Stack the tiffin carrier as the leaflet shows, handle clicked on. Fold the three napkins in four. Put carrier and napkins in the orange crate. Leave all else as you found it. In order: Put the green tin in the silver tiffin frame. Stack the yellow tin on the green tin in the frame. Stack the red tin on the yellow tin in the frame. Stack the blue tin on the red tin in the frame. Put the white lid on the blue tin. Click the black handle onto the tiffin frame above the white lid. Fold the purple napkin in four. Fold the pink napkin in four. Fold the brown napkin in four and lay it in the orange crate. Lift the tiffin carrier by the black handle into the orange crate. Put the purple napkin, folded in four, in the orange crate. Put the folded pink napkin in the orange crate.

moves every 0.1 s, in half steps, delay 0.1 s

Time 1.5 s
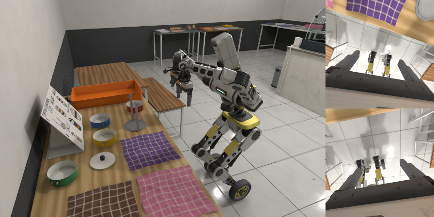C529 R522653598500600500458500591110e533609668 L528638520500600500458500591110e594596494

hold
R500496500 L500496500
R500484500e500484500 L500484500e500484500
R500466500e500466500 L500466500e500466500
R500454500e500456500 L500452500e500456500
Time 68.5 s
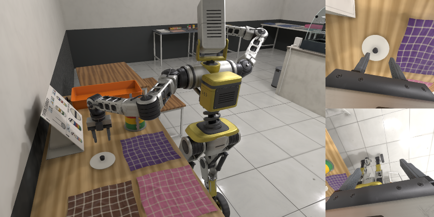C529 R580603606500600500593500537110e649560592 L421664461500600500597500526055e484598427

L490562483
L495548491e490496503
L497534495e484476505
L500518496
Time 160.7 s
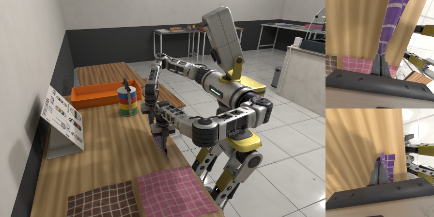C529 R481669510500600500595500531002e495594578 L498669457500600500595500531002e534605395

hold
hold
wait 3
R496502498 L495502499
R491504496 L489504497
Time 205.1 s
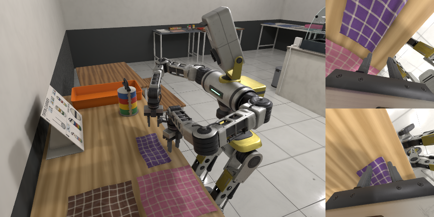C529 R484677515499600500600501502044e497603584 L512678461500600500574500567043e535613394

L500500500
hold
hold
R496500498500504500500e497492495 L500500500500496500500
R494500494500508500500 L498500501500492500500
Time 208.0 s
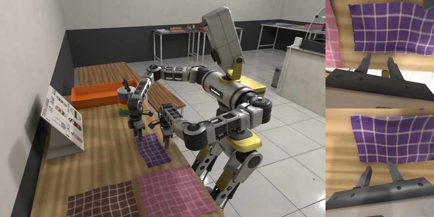C529 R463681487503600502552500415047e484605553 L501682475497600499480500598046e528619408

R520522447504520495500 L469518539499478505500
R516518456502516496500 L474516531500482504500
R510512466501512497500 L481512523500488504500
R510510478501508497500 L488508516499492503500e496498521
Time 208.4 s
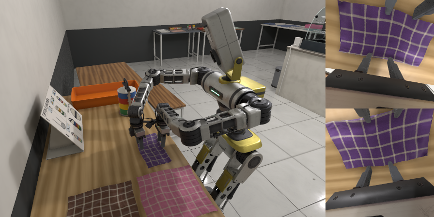C529 R466685477506600503541500409047e483608541 L495685482493600497467500594046e526622417

R505506488 L493504508499496503500
R500502496500502500500
R500500500
hold
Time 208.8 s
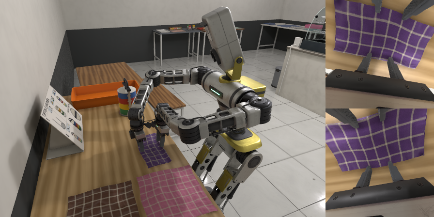C529 R468687474508600503537500407047e483609538 L493687485492600497463500593046e525621420

R500500500 L498502501
R501512502 L499512503
R505524501500498500500 L499522503500498500500
R504528500 L499526503
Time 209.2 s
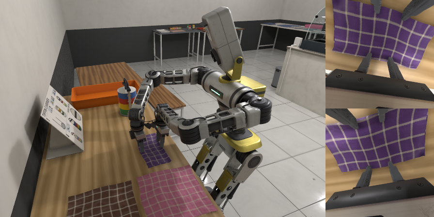C529 R468687474508600503537500407047e483610538 L493688485492600497463500593046e525622421

R502522499 L498522501
R500514500 L500516500
R500510500 L500510500
hold
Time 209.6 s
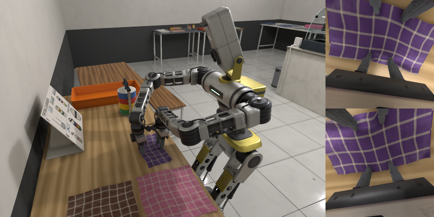C529 R468692474508600504538500407047e483612537 L493692485492600497462500593046e525625421

R500502500500500500497
hold
hold
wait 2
R500502500500500500492 L500502500500500500490
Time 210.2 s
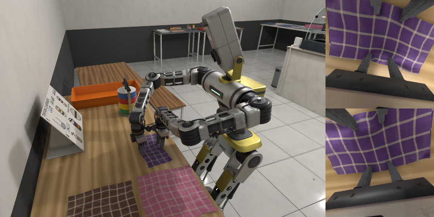C529 R468692474508600503538500407044e483612537 L493692485492600497462500593046e525625422

hold
hold
hold
hold
hold
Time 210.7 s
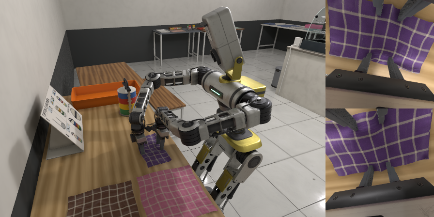C529 R468692474507600503538500407036e483612537 L493692485492600496462500593046e525625422

hold
hold
R501502502500500500490 L500502500500500500490
R501502502500500500490
hold
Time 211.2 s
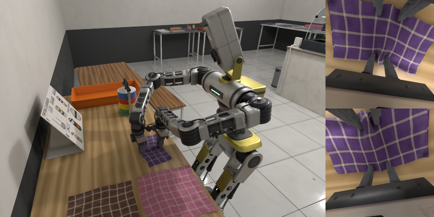C529 R469692474507600503538500407032e483612537 L493692485492600496462500593026e525625422

hold
R500502500502500499492 L500504500500500500492
hold
hold
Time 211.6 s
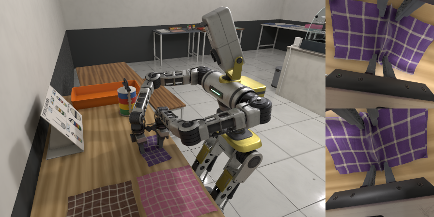C529 R469692474508600503538500407018e483612537 L493692485491600496462500593018e525625422

hold
R500502500500500500491 L500502500502500499491
hold
hold
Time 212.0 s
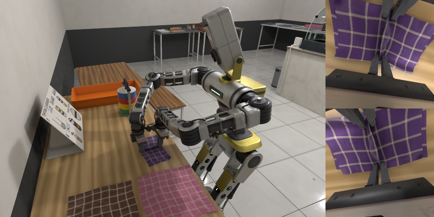C529 R469692474508600504538500407008e483612537 L493692485492600497462500593009e525625422

hold
R498502501499500498495 L500504500500500500495
L500504500500500500495
R500502500500500500500
